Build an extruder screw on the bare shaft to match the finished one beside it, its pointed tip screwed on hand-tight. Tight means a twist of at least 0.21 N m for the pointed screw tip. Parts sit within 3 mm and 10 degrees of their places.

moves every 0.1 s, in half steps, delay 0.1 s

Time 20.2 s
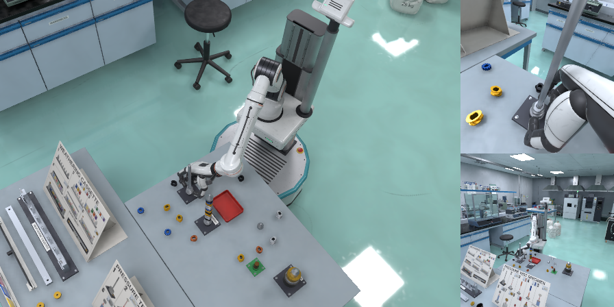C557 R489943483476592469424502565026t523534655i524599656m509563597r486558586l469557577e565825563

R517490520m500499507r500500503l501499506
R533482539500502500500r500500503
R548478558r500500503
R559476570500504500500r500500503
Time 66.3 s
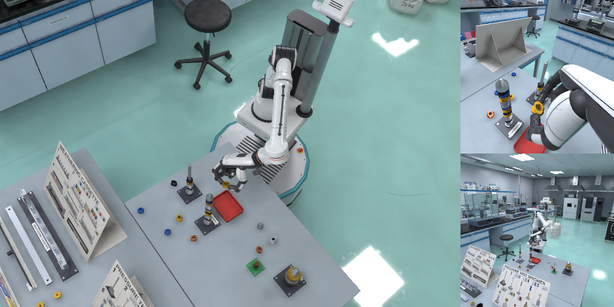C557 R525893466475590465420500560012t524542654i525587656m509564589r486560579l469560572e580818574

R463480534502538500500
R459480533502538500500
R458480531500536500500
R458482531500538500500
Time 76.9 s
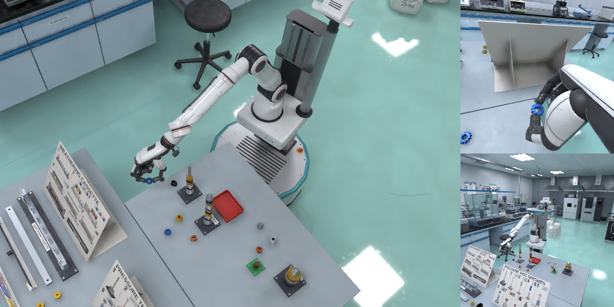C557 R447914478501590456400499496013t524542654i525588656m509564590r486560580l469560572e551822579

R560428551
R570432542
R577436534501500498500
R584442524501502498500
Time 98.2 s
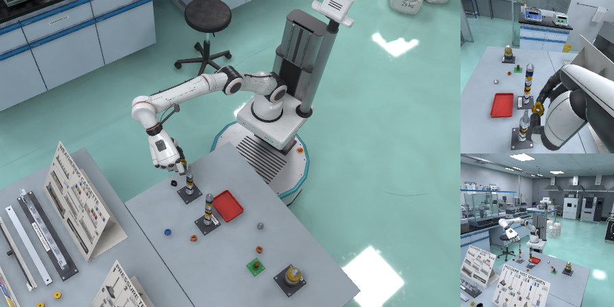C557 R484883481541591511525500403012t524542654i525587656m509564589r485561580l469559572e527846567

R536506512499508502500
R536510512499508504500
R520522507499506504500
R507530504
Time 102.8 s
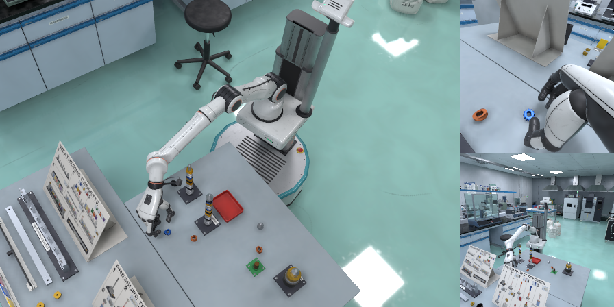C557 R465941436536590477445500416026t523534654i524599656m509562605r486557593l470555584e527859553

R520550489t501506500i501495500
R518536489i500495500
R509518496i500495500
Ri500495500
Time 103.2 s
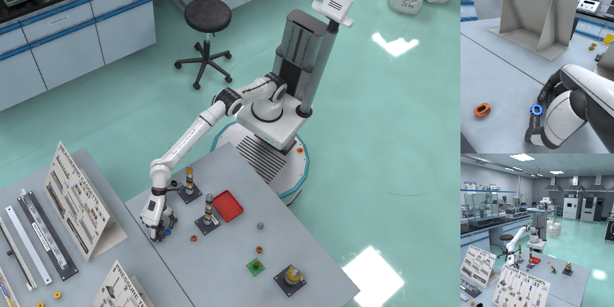C557 R469950433536590477445500416017t524540654i524593656m509562605r486557593l470555584e528862550

R501498504t500501500i501495500
Rt500502500i501495500
R500498502t500503500i501495500
Rt500500499i500499499
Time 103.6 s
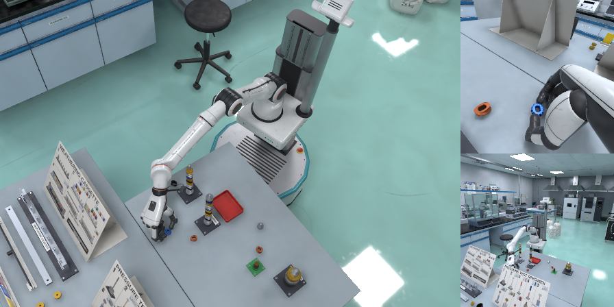C557 R469950433536590477445500416013t524541655i525589657m509562605r486557593l470555584e528862550

Rt500503498i500497497m500500497r500500498l501501498
Rt501507497i501494496m500499495r500500496l501501496
Ri501493497r500500496
Rt501508498i501493498m500500495r500500496l501501496
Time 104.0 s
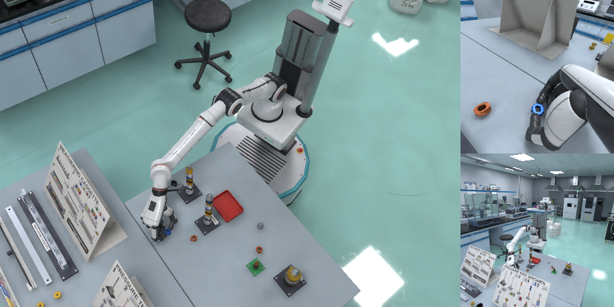C557 R469950433536590477445500416012t524542654i525588655m509561601r486557590l470556581e528862550

Ri501493498m500500495r500500496l501501496
Rm500500496r500501496
R500482502t501508498i501492497m500500496r500501496l500501497
R501454504500502500500m500500496r500501496l500501497
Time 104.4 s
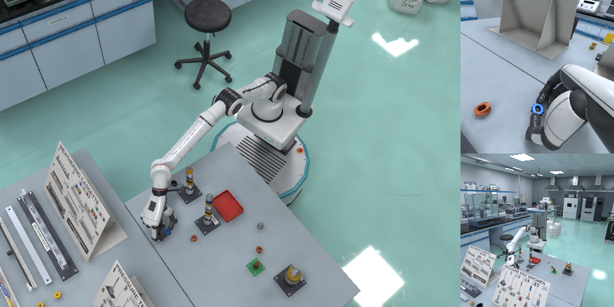C557 R469950433536590477445500416011t524542654i525588656m509561596r486558586l470557577e528862550

R504426509500510500500
R513406519500520500500m500501497r500501497l500501497
R519406528500528500500
R520414532500534500500m500502498r499502498l500501498
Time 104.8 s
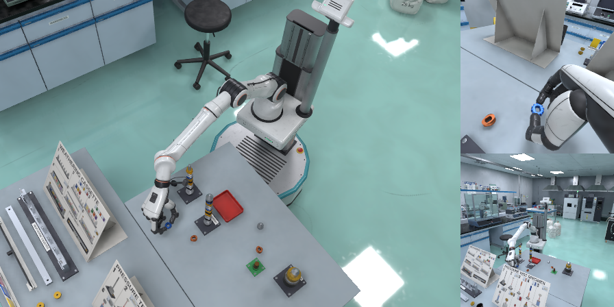C557 R470934436534590472436500423011t524542654i525587656m509562591r486559581l469559573e532851554

R522426531502536501500
R522428531502536501500
R522428531502536500500
R522430531502536500500
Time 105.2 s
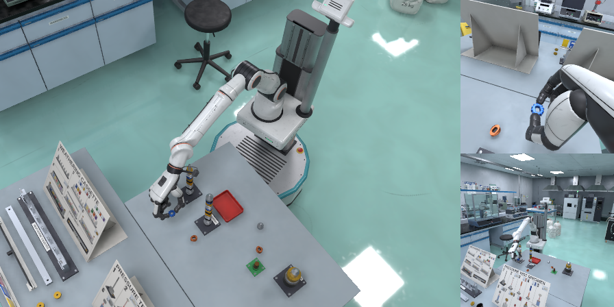C557 R474918442524590463417499444012t524542654i525587656m509564590r486560580l469559572e545833563

R522430530504534501500
R522428531504534501500
R522430531504536499500
R522432531502538500500
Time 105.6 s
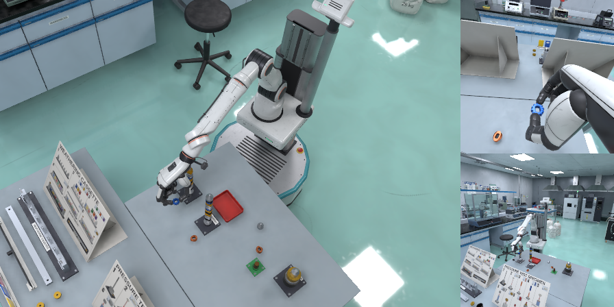C557 R479901449513590458404500471012t524542654i525587656m509564590r486560580l469559572e559822573

R522438530502536501500
R520444530504538501500
R520450530504538499500
R522456530502536500500
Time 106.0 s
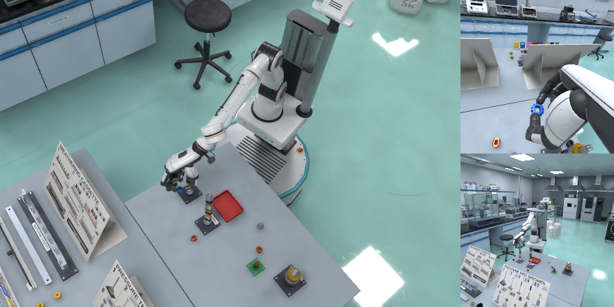C557 R482889456500590456400500499012t524542654i525587656m509564590r486560580l469559572e566818578

R522460531502538500500
R522468530502538500500
R521474528502538500500
R522478530504538499500
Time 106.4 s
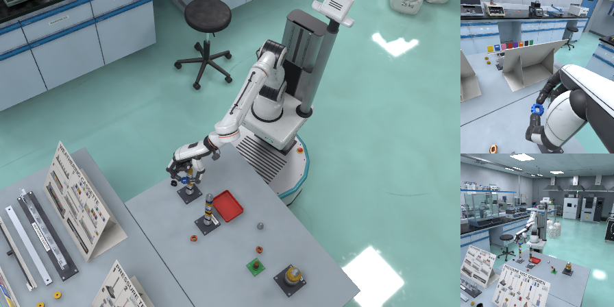C557 R486881462488590457404500528012t524542654i525587656m509564590r486560580l469559572e570817579

R522484530504536499500
R522488530502536500500
R519492528502538500500
R519496528502538500500
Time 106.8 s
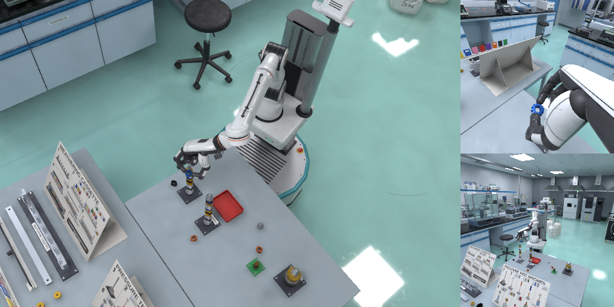C557 R490878468478590462413500550012t524542654i525587656m509564590r486560580l469559572e571817577

R521502528502538500500
R521506528501538498500
R521508528501538498500
R519510528502540500500
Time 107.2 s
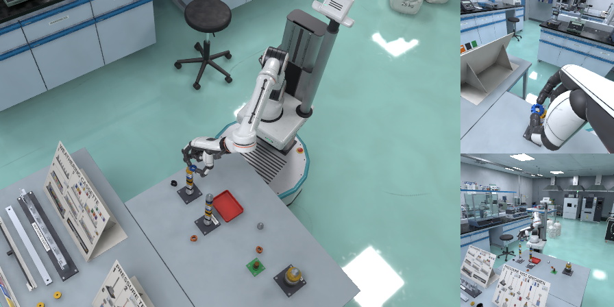C557 R494879474469590469431501572012t524542654i525587656m509564590r486560580l469559572e572819572

R519510528502538500500
R519508528501538498500
R515508527501538498500
R511512526503538497500
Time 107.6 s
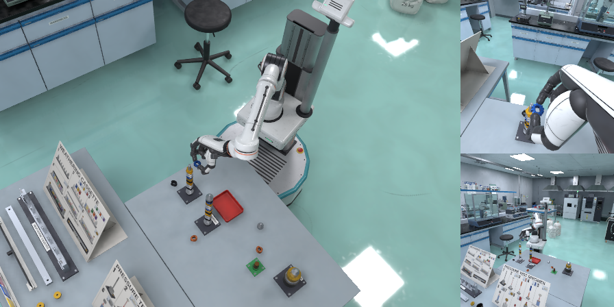C557 R498880481461590481457501590012t524542654i525587656m509564590r486560580l469559572e570823565

R501514522502534500500
R489514513502526500500
R484512508502518500500
hold
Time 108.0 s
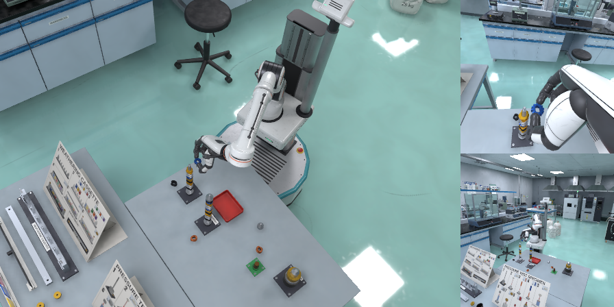C557 R496883484458590490476500597012t524542654i525587656m509564590r486560580l469559572e567828559

hold
hold
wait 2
R499498502
R497498503
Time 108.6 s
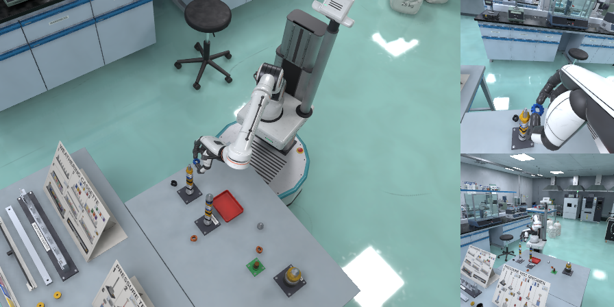C557 R496884484458590490477500597012t524542654i525587656m509564590r486560580l469559572e567828558

hold
hold
hold
R482500501498504500500
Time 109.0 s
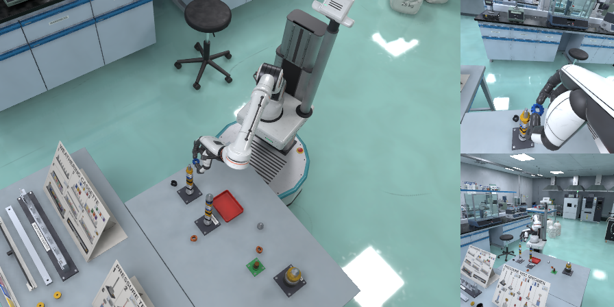C557 R495884485458590490477500597012t524542654i525587656m509564590r486560580l469559572e567828558

R467506498498508499500
R466514496498508499500
R477520498
R488522501498502500500
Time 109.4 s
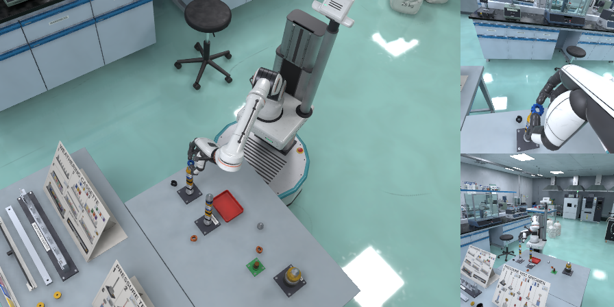C557 R489887483458590491481501598012t524542654i525587656m509564590r486560580l469559572e563832554

R497524503
R500524502
R502526501t501506498i501494498m500500499r500501499
R500526502t500502499i500498499m500500499
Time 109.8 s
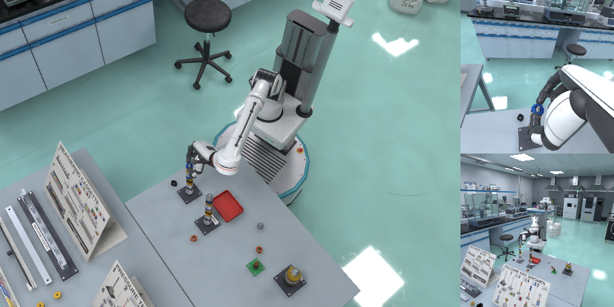C557 R489892483458590491482501598012t524542654i525587656m509564590r486560580l469559572e563832554

R500520502t500499500i500501500m500500501r500499500
R501512504t500499500i500501500m500500501r500499500
Rt500498500i500502500
R500498502500500500500t500498500i500502500
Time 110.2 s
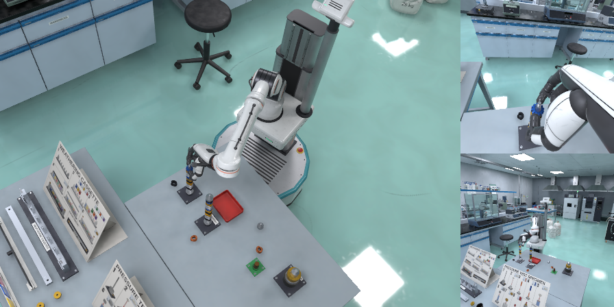C557 R489896483458590491482501598015t524541655i525589657m509564590r486560580l469559572e563832554

Rt499494500i499507500m500499502r500500502l500499502
Rt499492501i499509500m500499508r500499502
Rt499495500m500498510r500498508l501497507
Rm499499510r500499506l501498505
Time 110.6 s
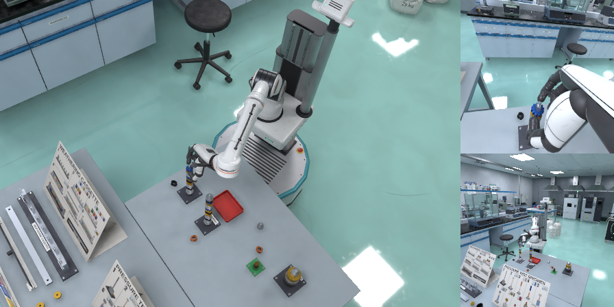C557 R489896483458590491482501598026t523533655i524598657m509562598r486558584l469557575e563832554

R503496505m499500507r500499504l502497505
R523490511500498500500r500500503l501498504
R546484517500492500500m500500502
R544486528500482500500r500500503l500500503
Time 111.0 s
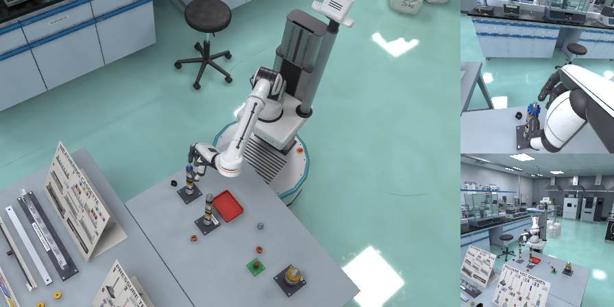C557 R494894485458590490479501598026t523533654i524599657m508562604r486558590l470554582e566829557

R530494538500470500500m500500501r500500503
R510502539500466498500r500500503l500501502
R497506536501466498500
R488510536502466500500
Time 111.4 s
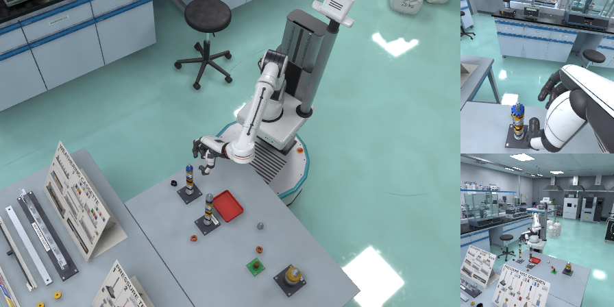C557 R497895491461590481459501591026t523533654i524599657m508562605r486558593l469555584e571820570

R486510536500464500500r500499501
R486508534500464498500
R486510534502466500500
R485512533502466500500
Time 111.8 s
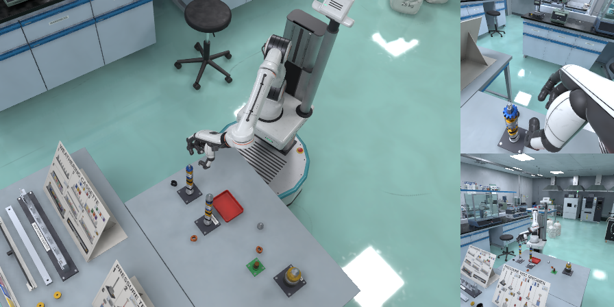C557 R495897497468590472436501577026t523533654i524599657m508562605r486557594l469555584e575814585

R483512529500464500500
R482514525500464500500
R481516523500466500500
R478518520500466500500
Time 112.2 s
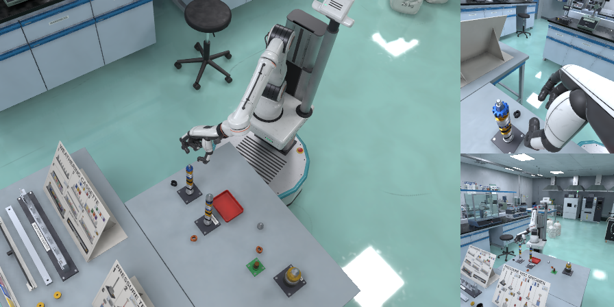C557 R492901502477591465417501556026t523533654i524599657m508562605r486557594l469555584e578811597

R477518516500466502500
R477522514500464502500
R474524511500464502500
R471526507500466500500
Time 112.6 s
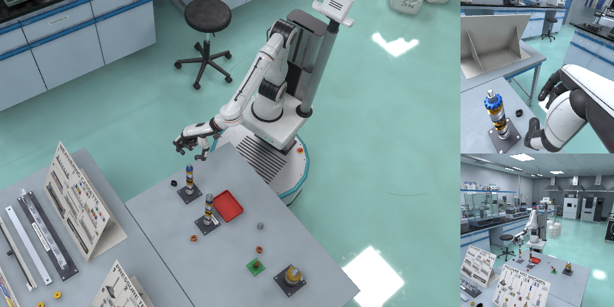C557 R488907505488591460405501532026t523533654i524599657m508562605r486557594l469555584e581811604

R472526505500466500500
R471528501500464502500
R469530500500466502500
R470528497500470502500
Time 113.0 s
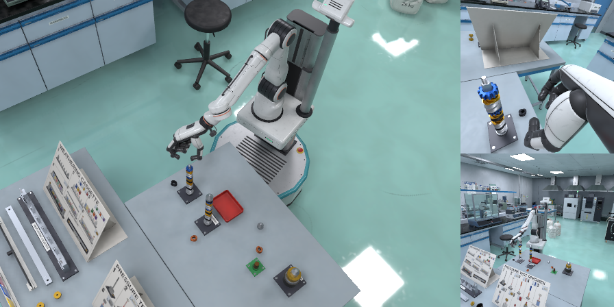C557 R482914505500591459400501502026t523533654i524599657m508562605r486557594l469555584e578811603

R474522496499474502500
R476520496498478500500
R478518495500482500500
R481516497500484502500
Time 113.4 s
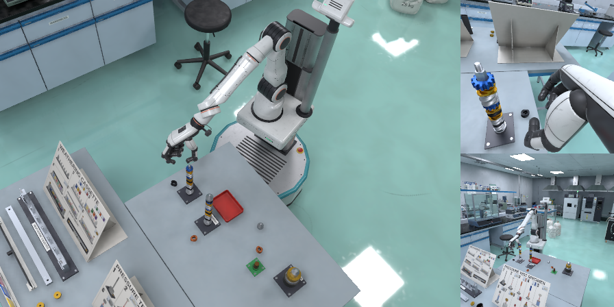C557 R478919504508591460401501484026t523533654i524599657m508562605r486557594l469555584e572812599

R483514498499484502500
R483514498498484500500
R484518496500484500500
R484520494500484500500
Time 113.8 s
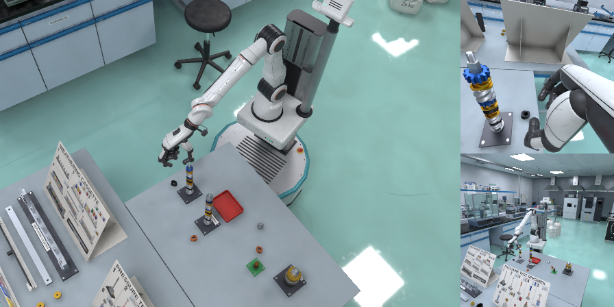C557 R474923503512591461404501472026t523533654i524599657m508562605r486557594l469555584e567813596

R484520494498482500500
R482520494498482500500
R481528490499478502500
R480540486499474502500
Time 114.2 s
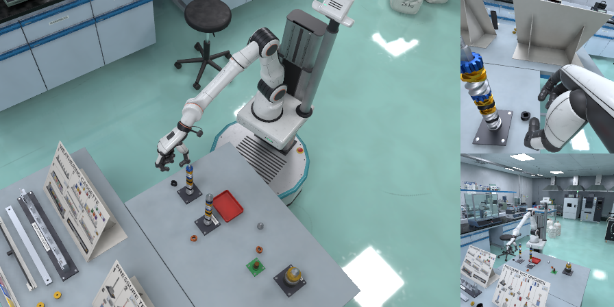C557 R471929501517591464409501458026t523533654i524599657m508562605r486557594l469555584e559816592

R482548484498474500500
R488550484498480500500
R497540488498490500500
R501518496
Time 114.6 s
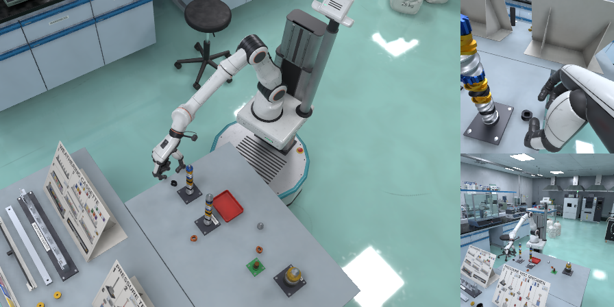C557 R468939498523591466416501445026t523533654i524599657m508562605r486557594l469555584e550820587

hold
hold
hold
hold
R502498500
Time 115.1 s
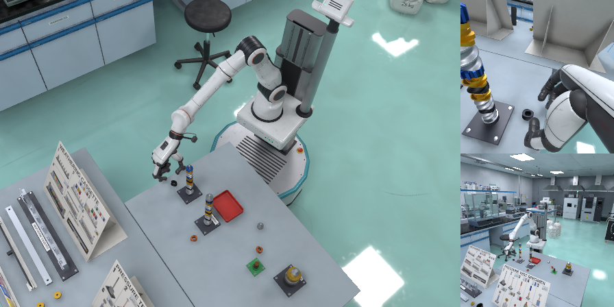C557 R468940498522591466416500445026t523533654i524599657m508562605r486557594l469555584e548821586

R504498499500498500500
hold
hold
R506522492t501502500i500499500
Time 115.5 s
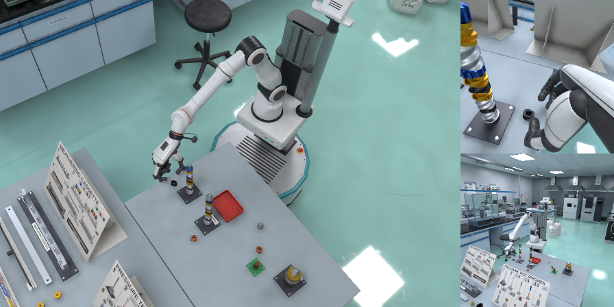C557 R468940497523591466417500445026t523533654i524599657m508562605r486557594l469555584e548821586

R511542485t501505500i500497500
R515550484t501506500i500495500
R513536486i501495500
R508520492t500503500i501495500
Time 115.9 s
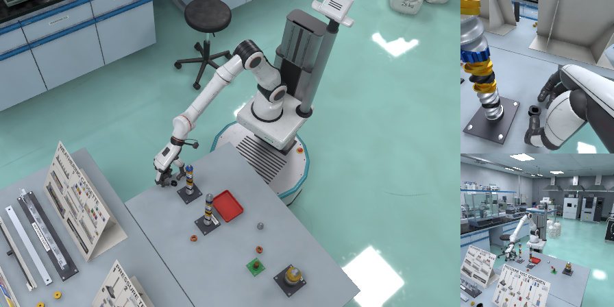C557 R471949494523591466417500444018t524539655i524595657m508562605r486557594l469555584e545824582

R501504498i501495500
R500498502t500502500i500495500
Rt500502500i500495500
Rt500503500i500494500
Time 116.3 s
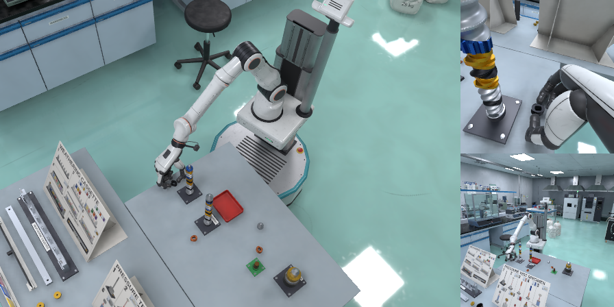C557 R471950494523591466417500445014t524541655i525590657m509562605r486557594l469555584e544824582

Rt500500499i500498499
Rt501503498i501496497m500500498r500501497l501501498
Rt500506497i501493496m500500495r500500496l501501496
Rt500507498r500500496
Rt500508498i501492497m500500495r500500496l501501496
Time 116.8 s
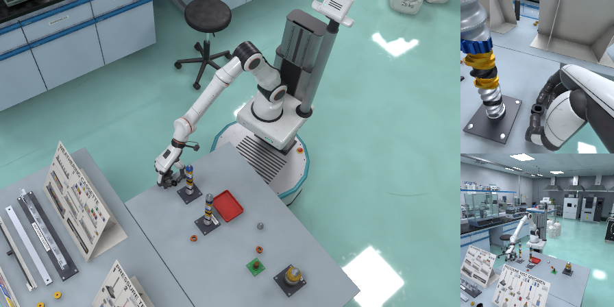C557 R471950494523591466417500445012t524542654i525588656m509562603r486557591l470556582e544824582

R502494501t501508498m500500496r500500496l501501497
R502470501t501508498m500500496r500500496l501501497
R504440501500502500500m500500496r500501496l500501497
R508414500500504500500m500500496r500501496l500501497
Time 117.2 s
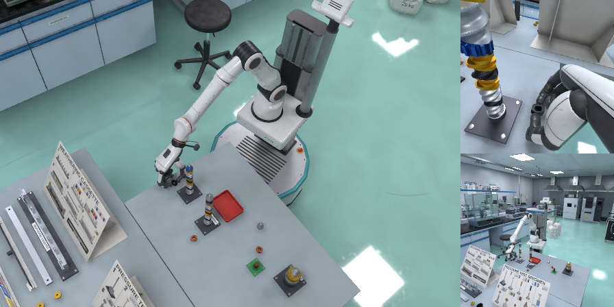C557 R471946494523591466417500445011t524542654i525588656m509562596r486557586l470557577e548822584

R515400500500506500500m500500496r499501496l500501497
R521394501502508500500m500501496r499501497l500501497
R527394501502510500500
R529394501500512500500m500502498r500502498
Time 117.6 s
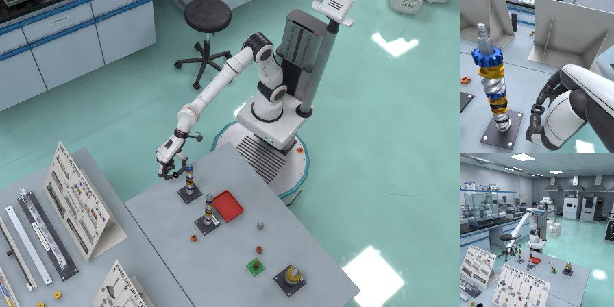C557 R474927493521591465414500449011t524542654i525588656m509562591r486558582l470559574e557817589

R529396501500512500500
R529392501502512500500
R529394501502510500500r499502499
R529396499502510500500
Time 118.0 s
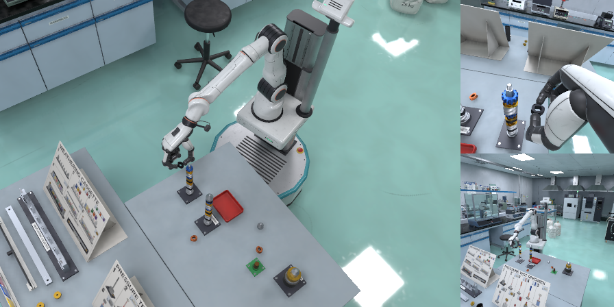C557 R480902493516591462409499459012t524542654i525588656m509564589r486560580l469559573e574811600

R529404493501510498500
R528428481501508498500
R522458474502504500500
R514482480
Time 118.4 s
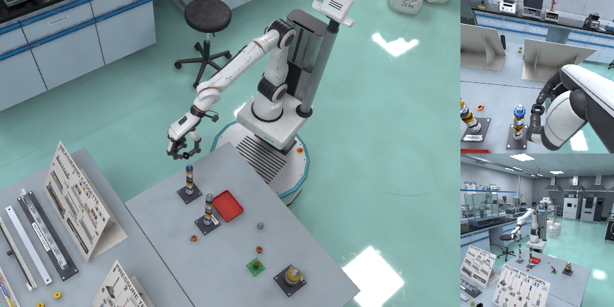C557 R486885491514591462406500465012t524542654i525588656m509564589r485561580l469559572e579811604

hold
hold
hold
R500498500
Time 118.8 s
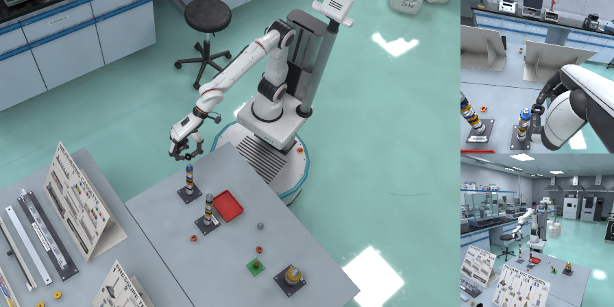C557 R487883489514592462406500465012t524542654i525588656m509564589r485561580l469559572e578811603

R501500498
R506502484498500500500
R511508470
R511516470498498500500
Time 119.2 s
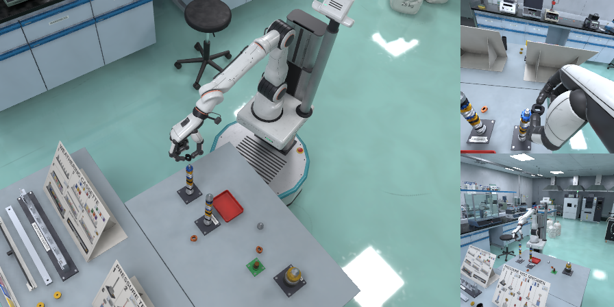C557 R488884486514591462406500465012t524542654i525588656m509564589r485561580l469559572e577811602

R507522480
R502524493
R502524500498500500500t501506498i501494498
R500524502t500502499i500498499
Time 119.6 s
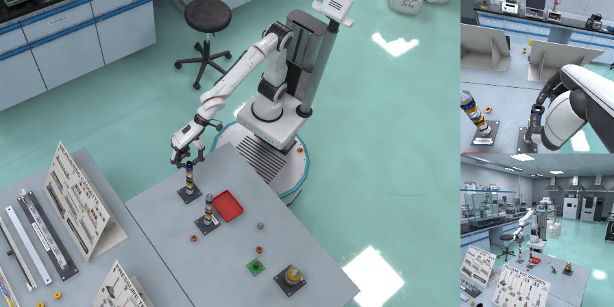C557 R489888482514591461407499464012t524542654i525588656m509564589r485561580l469559572e576811600

R500522502t500499500i500501500
R500514502t500499500
Rt500498500i500502500
Rt500498500i500502500
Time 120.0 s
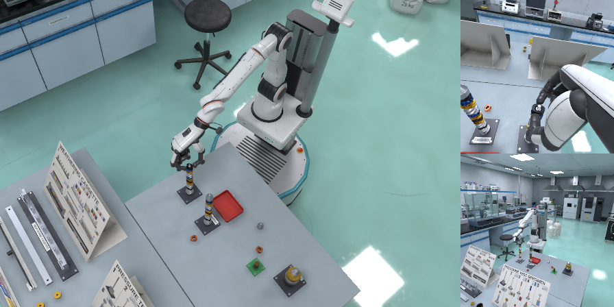C557 R489893482514591461407499464015t524541654i525589657m509564589r485561580l469559572e575811599

Rt499494500i499507500m500499502r500499502l500499502
Rt499493501i498509500m500499508r500500505l500498505
Rt500496500i499507500m500497510r500499506
Rm500499510r500499504l501498507
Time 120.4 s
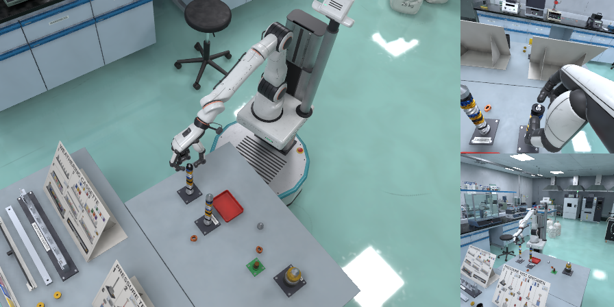C557 R489893482514591461407499465023t523535655i524596657m509563593r485560582l469558575e575811599

R499496504m500500507r501496506l501499506
R494492518m500501505r500497506l501499506
R488486534m500500503r500498505l501500503
R484482550r500500503
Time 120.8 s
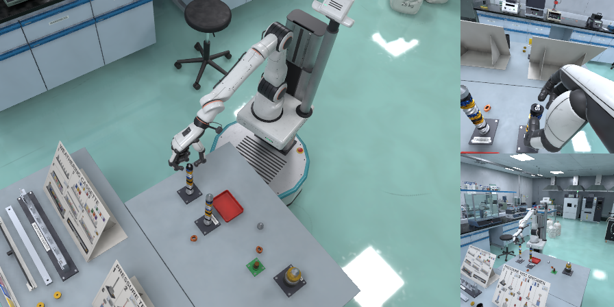C557 R489892483514591461406499465025t524534654i524599657m509562604r486557590l469556583e576811600

R481480554
R483480548r500501501
R486486536
R493494520r500500501
